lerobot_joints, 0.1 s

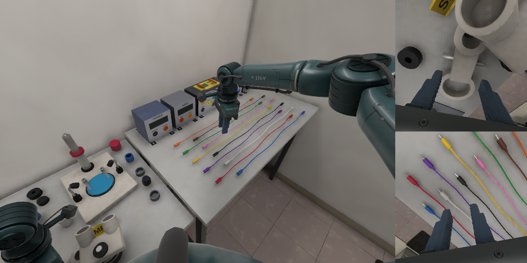R joints 98 20 -115 60 -72 75 119, 593 -164 962, 0 0 -100, 99 12 0, 28. L joints 76 79 -115 132 65 -76 21, 233 333 841, -16 13 -98, -62 -79 0, 56. Torso joints 433. Base. Camera 113 -10 1369, 75 -9 -65, -12 -99 0
{"right_j1.pos": 98.2, "right_j2.pos": 20.2, "right_j3.pos": -115.0, "right_j4.pos": 60.3, "right_j5.pos": -72.0, "right_j6.pos": 74.9, "right_j7.pos": 119.0, "right_grip.pos": 25, "left_j1.pos": 76.0, "left_j2.pos": 79.3, "left_j3.pos": -114.5, "left_j4.pos": 132.5, "left_j5.pos": 64.8, "left_j6.pos": -75.9, "left_j7.pos": 20.9, "left_grip.pos": 51, "t1.pos": 432.8, "forward.pos": 0.0, "left.pos": 0.0, "turn_left.pos": 0.0}

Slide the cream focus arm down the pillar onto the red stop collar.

{"right_j1.pos": 98.2, "right_j2.pos": 20.2, "right_j3.pos": -115.0, "right_j4.pos": 60.3, "right_j5.pos": -72.0, "right_j6.pos": 74.9, "right_j7.pos": 119.0, "right_grip.pos": 25, "left_j1.pos": 75.5, "left_j2.pos": 79.2, "left_j3.pos": -114.7, "left_j4.pos": 132.2, "left_j5.pos": 64.4, "left_j6.pos": -75.4, "left_j7.pos": 21.5, "left_grip.pos": 51, "t1.pos": 432.8, "forward.pos": 0.0, "left.pos": 0.1, "turn_left.pos": 0.0}
